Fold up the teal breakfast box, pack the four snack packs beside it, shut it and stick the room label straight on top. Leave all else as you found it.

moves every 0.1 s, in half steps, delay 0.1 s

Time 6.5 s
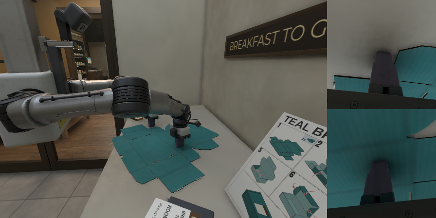C518 R520602413500600500553500415000e478525350 L480602476500600500553500416000e423539531

R498520500 L506502488500500500500
L502502494
hold
L500498496
L500494496498500498500
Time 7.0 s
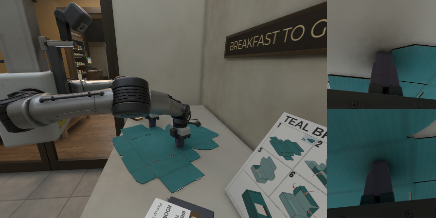C518 R520602413500600500553500415000e478525350 L482602474500600500553500415000e424539529

L502486496490500494500
L502480494482500490500
L504474492474500486500
L504472488470500481500
L508470484470500479500
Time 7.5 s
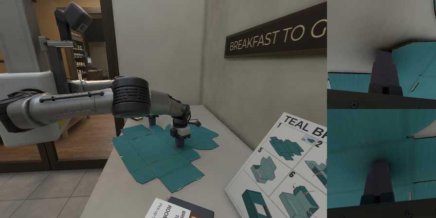C518 R520602413500600500553500415000e478525350 L482599474506599489553488416000e420539534

L510472478470500481500e478508524
L515474470474500486500
L521480462482502490500
L525486456502500502500
L523486460522500512500
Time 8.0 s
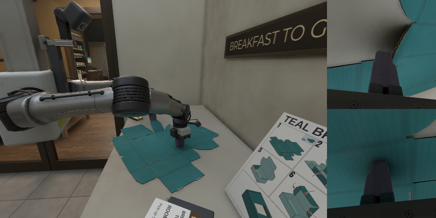C518 R520602413500600500553500415000e478524350 L485592468520592467549462421000e416542539

L523488460530500519500
L525496458532500519500
L525502456534500519500
L525514456530498519500
L525524458518498512500
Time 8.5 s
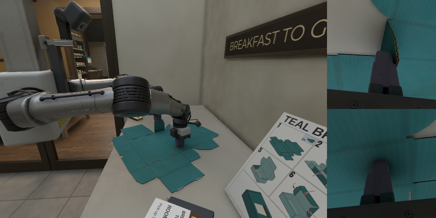C518 R520602413500600500553500415000e478524350 L492589457505600492552490415000e431534517

L521530464508500504500
L514540474e513516458
L510544482
L506532490
R498520498 L502520496
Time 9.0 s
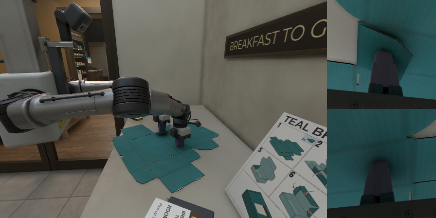C518 R520602413500600500553500415000e478525350 L498598448500600500553500415000e438538502

L504512490
L508502484
L510476480
R498516498 L508448480
R498506498 L508424486
